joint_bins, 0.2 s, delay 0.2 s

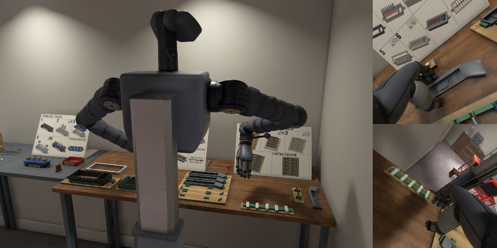R joints 62 49 -91 92 96 -96 -137, 380 -280 121, 0 0 -100, -100 -1 0, 45, tips 15 17 124, 21 77 125, 4 76 125, -13 77 122, -27 79 109. L joints 48 52 -99 100 5 -47 92, 466 246 15, 0 0 -100, -100 1 0, 48, tips 15 -16 124, 21 -79 125, 4 -78 125, -12 -79 122, -28 -81 109. Torso joints 841. Base. Camera -929 -317 705, 94 24 -25, 25 -97 -2

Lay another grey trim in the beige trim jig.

128 128 128 128 128 128 128 118 128 128 128 128 128 128 128 128 128 128 128 128 128 128 128 128 128 128 128 128 128 128 47 128 125 128 128 132 128 128 132 128 128 133 128 128 131 128 128 128 128 128
